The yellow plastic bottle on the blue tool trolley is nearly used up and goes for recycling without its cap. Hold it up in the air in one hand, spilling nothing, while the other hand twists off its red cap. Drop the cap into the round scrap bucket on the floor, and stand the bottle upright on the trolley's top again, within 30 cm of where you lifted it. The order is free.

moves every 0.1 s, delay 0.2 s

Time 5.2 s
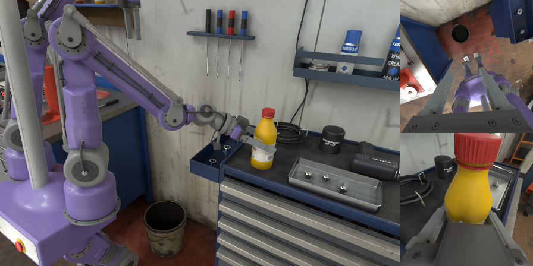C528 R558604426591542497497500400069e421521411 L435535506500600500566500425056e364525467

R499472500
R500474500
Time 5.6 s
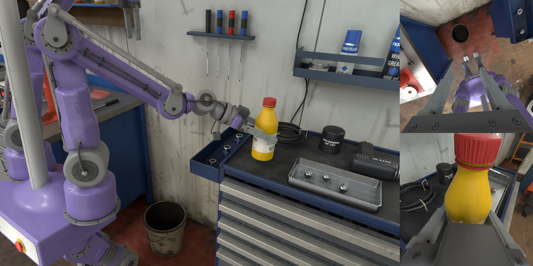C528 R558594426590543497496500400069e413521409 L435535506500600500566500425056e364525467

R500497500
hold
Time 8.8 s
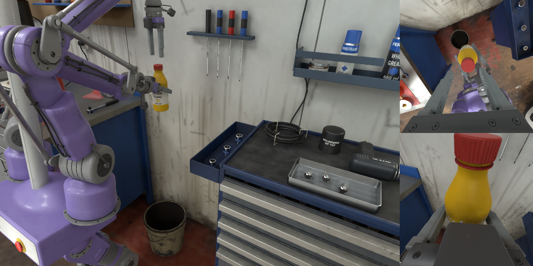C528 R456592524529542586595500469069e412524381 L454553518500600500568500427056e375531473

hold
L500507500
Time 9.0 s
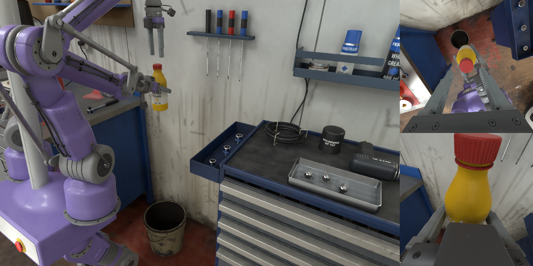C528 R456592524528542586595500469069e412524381 L454553518500600500568500427056e375531473

L499515500
L498521500
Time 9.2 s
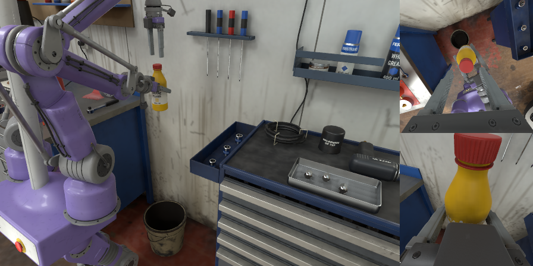C528 R456592524528542586595500469069e412524381 L454554518500600500568500427056e374530472

L498522500
L499520500
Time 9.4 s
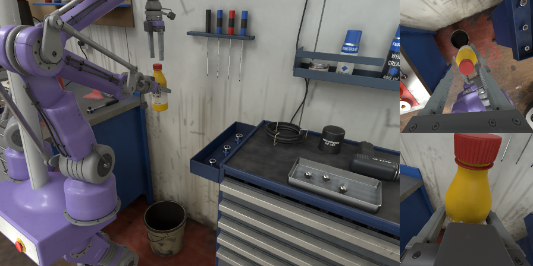C528 R456592524528542586595500469069e412524381 L454558518500600500568500427056e371529471

L500515500
L500508500
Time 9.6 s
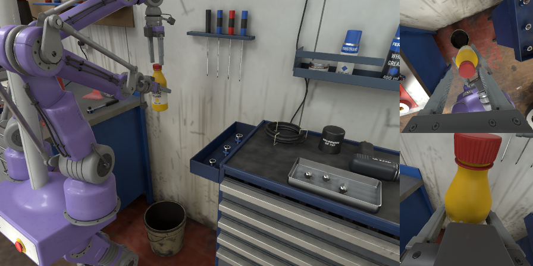C528 R456592524528542586595500469069e412524381 L454563518500600500568500427056e368527469

hold
R500500500
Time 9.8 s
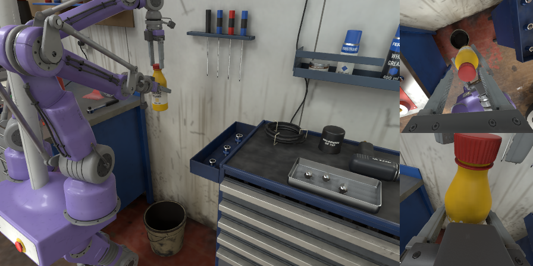C528 R456592524528542586595500469069e412524381 L454564518500600500568500427056e368527469

L500500500500500500460
L500500500500500500460
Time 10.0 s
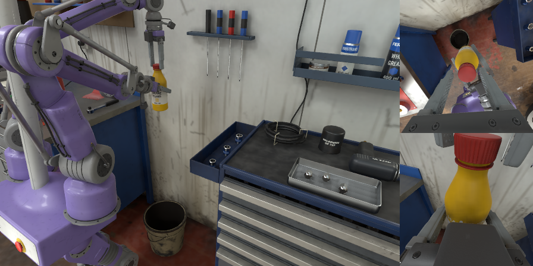C528 R456592524528542586595500469069e412524381 L453565518500600500568500427056e367527469

L500500500500500500460
hold
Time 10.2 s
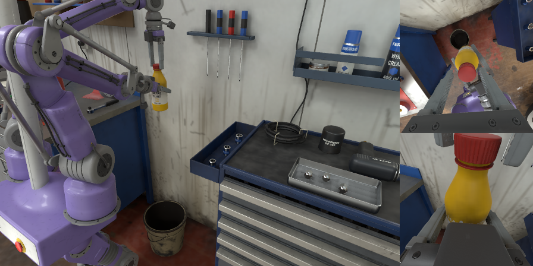C528 R456592524528542586595500469069e412524381 L454565518500600500568500427055e367527469

L500500500500500500460
R500500500500500501500
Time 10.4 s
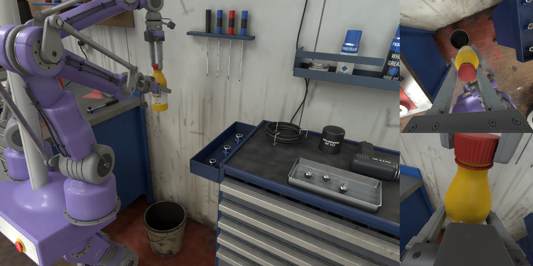C528 R456592524529542586595499469069e412524381 L454565518500600500568500427036e367527469

L499500500500498500500
L499500500500486500500
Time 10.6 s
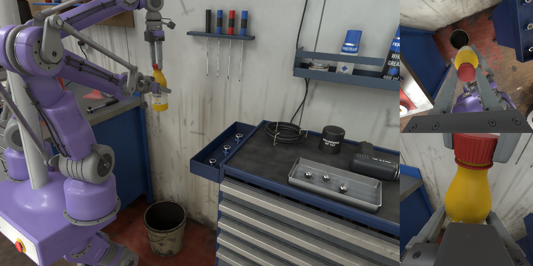C528 R456592524529542586595499469069e412524381 L454565518500600500568500427036e367527469

L500500500500472500500
L501500500500458500500
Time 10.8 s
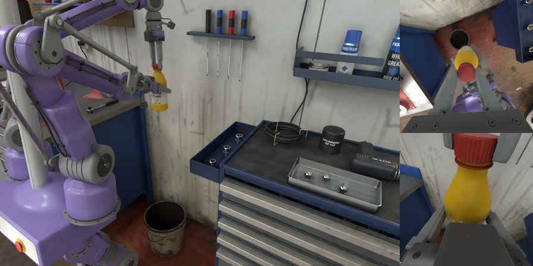C528 R456592525528542586595499470069e412524381 L453565518500600500570500429036e367527469

L500500500501449500500
L500500500501445500500
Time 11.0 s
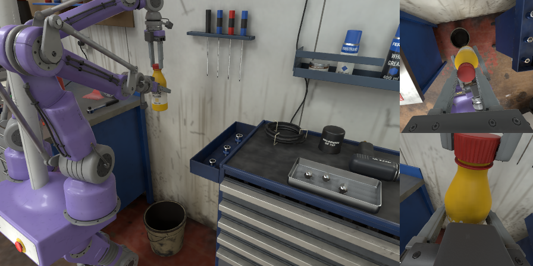C528 R456592525528542586595500470069e412524381 L454565518500600499590500455036e368527469

L499499500500444500500
L499500501500444500500
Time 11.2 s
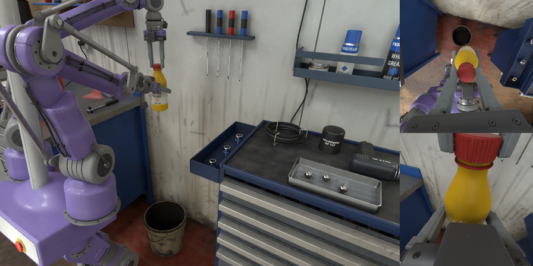C528 R456592525528542586595499469069e412524381 L454565518500600500600500494036e367527469

L499500501500444501500
L499500501500444501500
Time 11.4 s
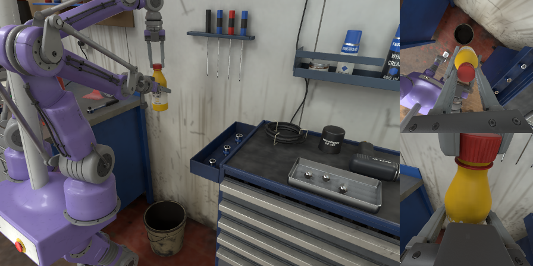C528 R456592524529542586595499469069e412524381 L454564518501600499594499534036e367527469

L499500501501444501500
L498500500500444501500
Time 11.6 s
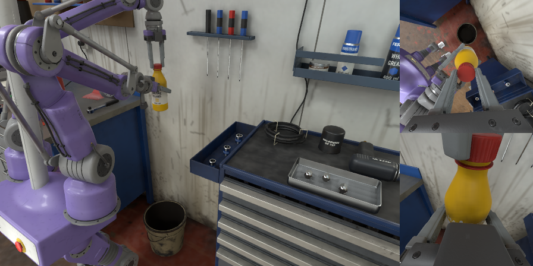C528 R456592525529542586595499469069e412524381 L454564518501600499573500569036e367527469

L498500500500445501500
L498500500500445501500
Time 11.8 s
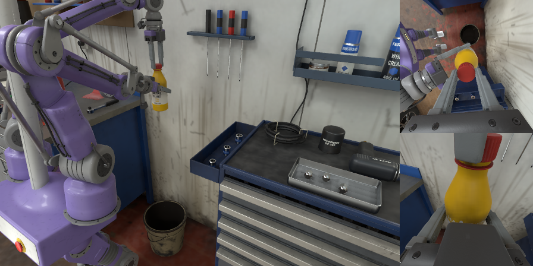C528 R456592524529542586595499469069e412524381 L454564518501600500540500592036e367527469

L498500500500444501500
L499500500500444501500
